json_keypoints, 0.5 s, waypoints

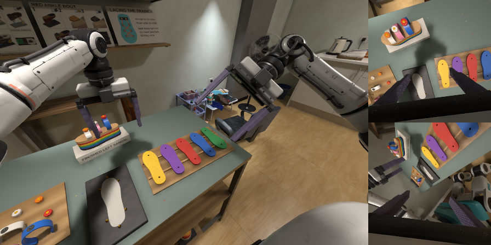R 370 -261 289, 0 81 -58, -73 -40 -56, 128. L 586 -13 198, 0 0 -100, 0 -100 0, 128. Base. Head -28 36. Camera 147 -41 496, 71 -38 -59, -47 -88 0
{"right": {"points": [370.6, -358.3, 358.3, 424.1, -231.1, 329.7, 316.2, -290.1, 247.5]}, "left": {"points": [586.3, -13.3, 317.8, 586.4, -87.3, 197.8, 586.1, 60.7, 197.8]}, "base": [0.0, 0.0, 0.000], "head": [-0.489, 0.631]}

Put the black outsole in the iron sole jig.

{"right": {"points": [420.9, -322.0, 314.8, 439.1, -201.3, 244.2, 385.2, -322.5, 178.5]}, "left": {"points": [586.1, -13.3, 317.9, 586.2, -87.3, 197.9, 585.9, 60.7, 197.9]}, "base": [-0.1, 0.0, 0.000]}
